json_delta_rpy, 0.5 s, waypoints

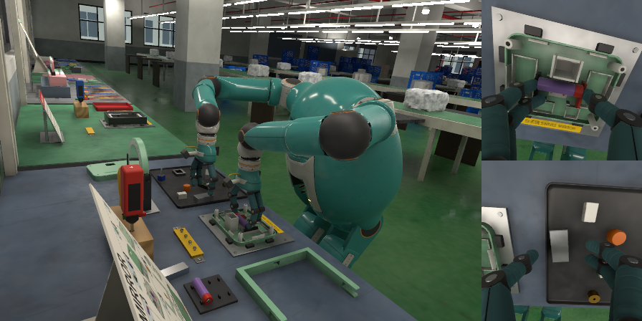R 453 -31 57, 1 0 -100, 29 -96 0, 67, tips 0 -42 146, 12 42 147, -12 42 147. L 382 161 41, 1 1 -100, 34 -94 0, 56, tips 0 37 145, 12 -41 147, -12 -31 146. Base. Camera 708 931 483, -35 -88 -31, -94 33 9

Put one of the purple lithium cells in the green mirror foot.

{"right": {"position": {"x": 0.1, "y": 0.0, "z": -0.1}, "grip": 0.35, "thumb": {"thumb_x": 0.0, "thumb_y": 12.8, "thumb_z": -1.2}, "index": {"index_x": 0.0, "index_y": -13.0, "index_z": -1.1}, "middle": {"middle_x": 0.0, "middle_y": -13.0, "middle_z": -1.1}}, "left": {"position": {"x": 0.3, "y": 0.7, "z": -0.9}, "rotation": {"roll": -0.1, "pitch": 0.0, "yaw": 0.0}, "grip": 0.57, "thumb": {"thumb_x": 0.0, "thumb_y": 7.9, "thumb_z": -0.1}, "index": {"index_x": 0.0, "index_y": -5.3, "index_z": 0.0}, "middle": {"middle_x": 0.0, "middle_y": -12.3, "middle_z": 1.0}}, "base": {"forward": -0.1, "left": -0.3, "turn_left": 0.0}}
